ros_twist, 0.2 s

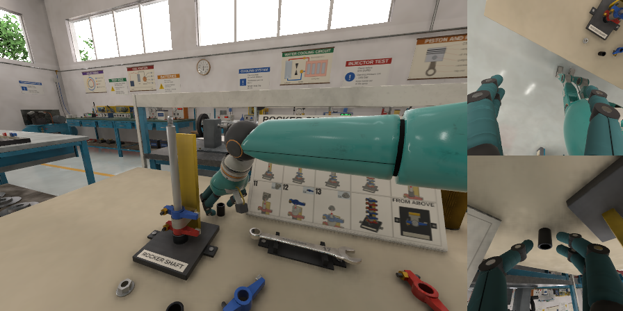R 623 78 31, 47 27 -84, -52 86 -1, 36, tips 0 -28 145, 12 26 147, -12 26 147. L 271 381 344, 0 1 -100, 16 -99 -1, 126, tips 0 75 145, 12 -74 147, -12 -74 147. Base. Head 5 15. Camera 201 8 283, 96 8 -26, 9 -100 0

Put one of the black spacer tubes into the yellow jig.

right_twist: {linear: {x: 0.000, y: 0.002, z: -0.018}, angular: {x: 0.00, y: 0.00, z: 0.00}}
right_gripper: {position: 0.036}
right_thumb: {thumb_x: 0.000, thumb_y: 0.000, thumb_z: 0.000}
right_index: {index_x: 0.000, index_y: 0.000, index_z: 0.000}
right_middle: {middle_x: 0.000, middle_y: 0.000, middle_z: 0.000}
left_twist: {linear: {x: 0.000, y: 0.000, z: 0.000}, angular: {x: 0.00, y: 0.00, z: 0.00}}
left_gripper: {position: 0.126}
left_thumb: {thumb_x: 0.000, thumb_y: 0.000, thumb_z: 0.000}
left_index: {index_x: 0.000, index_y: 0.000, index_z: 0.000}
left_middle: {middle_x: 0.000, middle_y: 0.000, middle_z: 0.000}
cmd_vel: {linear: {x: 0.000, y: 0.000}, angular: {z: 0.00}}
head: {pan: 0.00, tilt: 0.00}
